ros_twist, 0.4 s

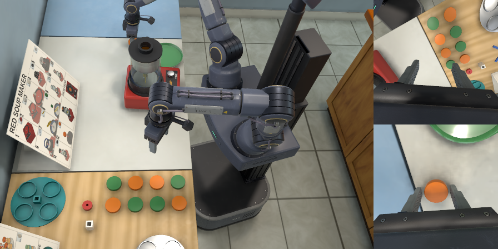R 376 -528 883, 0 0 -100, 34 94 0, 58. L 462 179 1144, 0 0 -100, 71 71 0, 68. Base. Camera 657 751 2168, -24 -49 -83, -94 32 9

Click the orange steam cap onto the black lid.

right_twist: {linear: {x: 0.000, y: 0.000, z: -0.001}, angular: {x: 0.01, y: 0.00, z: 0.00}}
right_gripper: {position: 0.036}
left_twist: {linear: {x: 0.000, y: 0.000, z: 0.000}, angular: {x: 0.00, y: 0.00, z: 0.00}}
left_gripper: {position: 0.068}
cmd_vel: {linear: {x: 0.000, y: 0.000}, angular: {z: 0.000}}
